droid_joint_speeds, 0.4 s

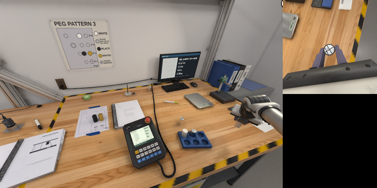R joints 106 108 -104 74 -89 53 38, 504 -691 1040, 24 -51 -83, -91 -41 -2, 30. Torso joints 677. Base. Head -18 32. Camera 255 -28 1491, 81 -26 -53, -31 -95 0

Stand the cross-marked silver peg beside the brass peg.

[0.11, 0.06, 0.30, 0.72, -0.38, 0.27, 0.67, 1.00, 0.000, 0.000, 0.000, 0.000, 0.00, 0.00]
